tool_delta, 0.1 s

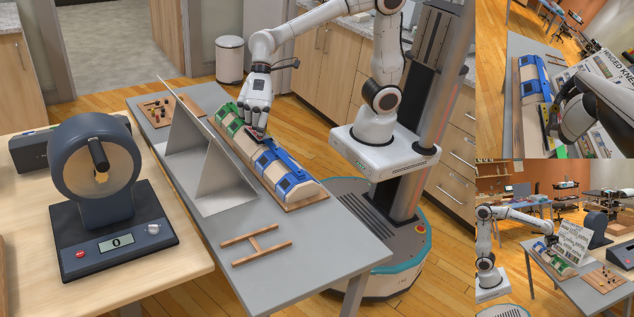R 93 727 1152, 1 100 -3, -19 -3 -98, 10, tips 24 44 154, 25 86 156, 9 63 90, -14 60 80, -31 59 72. Base. Camera 825, 1 59 81, 100 -2 0

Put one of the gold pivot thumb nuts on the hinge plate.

R499501503500500500490t500505499i500495498m500500500r500500500l501500500 B500500500
